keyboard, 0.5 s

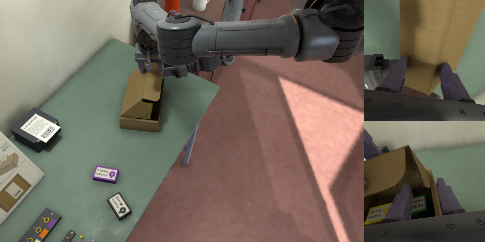R 2 923 890, -94 34 3, 8 14 99, 44. L -23 859 824, 10 99 13, -99 8 10, 58. Base. Camera 1830, 9 82 57, 99 -11 0

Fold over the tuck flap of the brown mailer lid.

R> d17 r1 w38 k10 q5 l16 x44
